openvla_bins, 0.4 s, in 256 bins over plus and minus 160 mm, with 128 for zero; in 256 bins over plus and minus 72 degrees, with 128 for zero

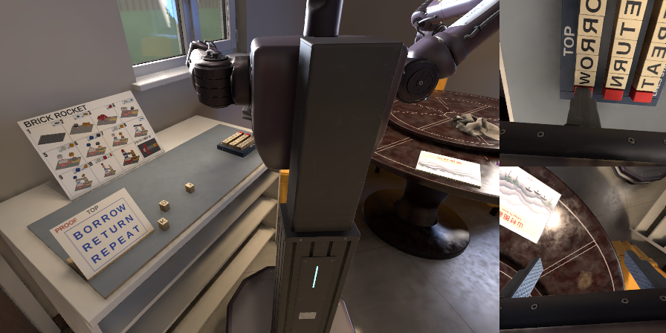R 607 -265 972, 1 84 54, -100 2 -2, 110. L 27 -154 1223, 1 84 54, -83 -29 47, 0. Base. Camera 582, -1 -85 -53

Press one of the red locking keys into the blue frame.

128 128 129 128 128 128 255 128 121 125 128 128 128 0 128 128 128
